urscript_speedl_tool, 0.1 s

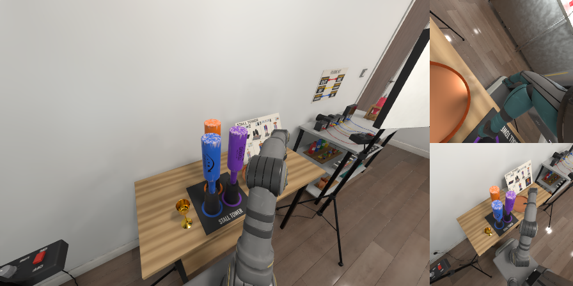R 289 533 491, -27 93 26, 51 37 -77, 81, tips 13 -16 100, 17 92 103, 3 96 102. Base. Camera 706, 0 56 83, 100 0 0

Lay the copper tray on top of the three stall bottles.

speedl(in_tool([0.099, 0.035, 0.136, -0.65, 0.22, 0.57]), a=5)
rq_move(0)
set_thumb([0.000, 0.000, 0.000])
set_index([0.000, 0.000, 0.000])
set_middle([0.000, 0.000, 0.000])
set_base([0.000, 0.000, 0.00])
